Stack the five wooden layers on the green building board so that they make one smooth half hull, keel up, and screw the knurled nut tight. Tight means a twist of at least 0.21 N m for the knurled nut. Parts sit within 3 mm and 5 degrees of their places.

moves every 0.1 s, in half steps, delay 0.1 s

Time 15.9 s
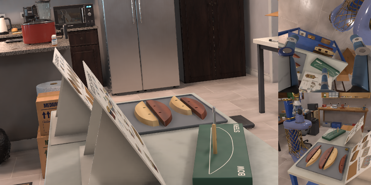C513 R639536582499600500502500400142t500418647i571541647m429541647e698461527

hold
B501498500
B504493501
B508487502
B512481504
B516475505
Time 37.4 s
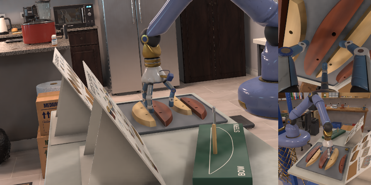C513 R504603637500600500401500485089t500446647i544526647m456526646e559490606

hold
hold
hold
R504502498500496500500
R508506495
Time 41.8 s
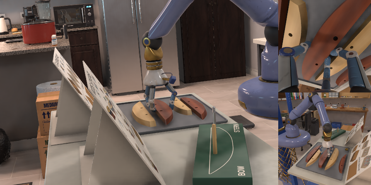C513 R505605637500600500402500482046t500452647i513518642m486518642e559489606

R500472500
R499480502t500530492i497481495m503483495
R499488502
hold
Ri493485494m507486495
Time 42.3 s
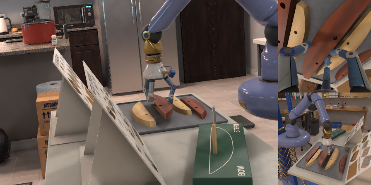C513 R505600637500600500402500482045t500452647i512518641m487518642e561487606

hold
hold
R504472493501502498500
R509444482501506498500
R520434451501508498500e552466473
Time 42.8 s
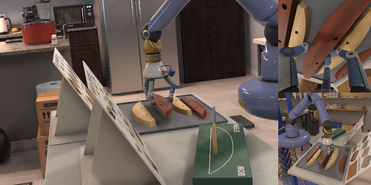C513 R505597636500600500401500483045t500452647i512518641m487518642e562486606

R532436421501510498500e567464463
R540440403501510498500e574466463
R544446398500510496500
R544452393500510496500
R545456392499508497500
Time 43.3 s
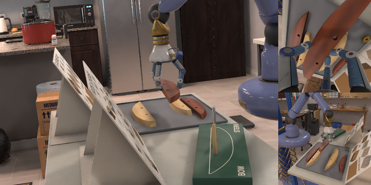C513 R514581616501600500400501492045t500453647i512518641m488518642e580476598

R548462391499508497500
R548468391499510497500e553492478
R547476388500510496500e547498473
R548484386499510497500e538502472
R547492388499510497500e534506471
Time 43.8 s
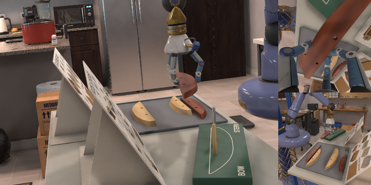C513 R526571585504600500400504501045t500453647i512518641m488518642e597472592

R547496388498508496500e530512467
R548500386498508496500
R548502386499510497500
R548502386499510497500
R548502386498508496500
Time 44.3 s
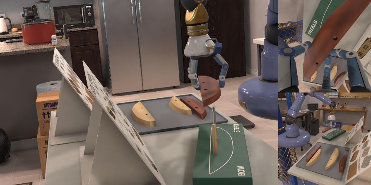C513 R539570554506600500401506510045t500453647i512518641m488518642e605476583

R546502390497506498500
R542502399498506499500e519532460
R531500425e515528467
R518500455
R507500481
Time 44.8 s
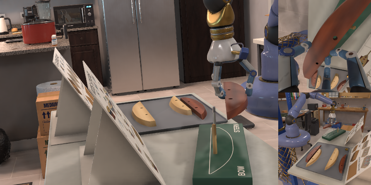C513 R552571526507600499402507516045t500453647i512518641m488518642e610485571

R502500492
hold
hold
hold
hold
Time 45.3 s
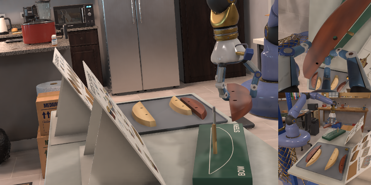C513 R552571524507600499402508516045t500453647i512518641m488518642e610485571

R498480499
R492466498
R469488486500502500500
R447518472
R442526469503502499500
